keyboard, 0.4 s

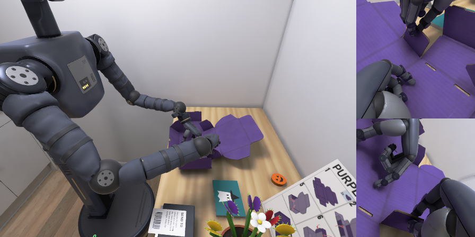R 134 588 562, 39 91 14, 10 -20 97, 0, tips 14 41 122, 17 53 124, 6 44 64, -10 41 57, -22 40 52. L 43 644 646, -18 88 -44, -92 1 39, 50, tips 17 -2 124, 15 -91 125, 7 -44 74, -9 -40 66, -21 -39 59. Base. Camera 660, -2 57 82, 100 4 0

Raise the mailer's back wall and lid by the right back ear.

R> a41 f10 w2 k2 e1 l4 index 0 -2 0 ring -1 1 -1 little 0 1 -1 L> x15 thumb -1 0 -1
